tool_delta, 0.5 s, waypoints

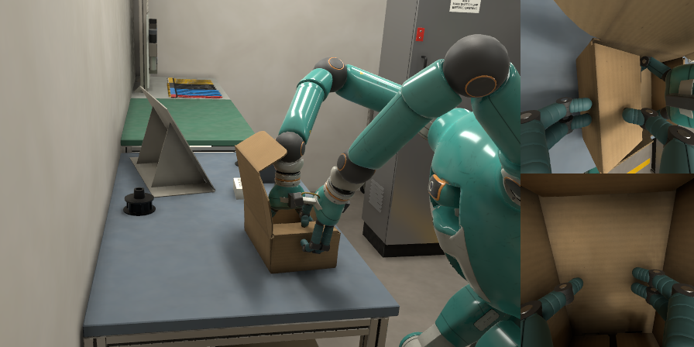R 87 551 1172, 2 100 -3, 96 -1 28, 66, tips 0 -42 141, 12 42 142, -12 41 142. L 123 489 1074, -33 84 43, -13 -49 86, 38, tips 0 27 129, 12 -27 131, -12 -28 132. Base. Camera 566, 1 31 95, 100 -5 0

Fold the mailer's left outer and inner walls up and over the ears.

R503500515501499500485t500503501i500494502m500500500 L501495513528503502498t500500500i500502501m500503499 B500500500
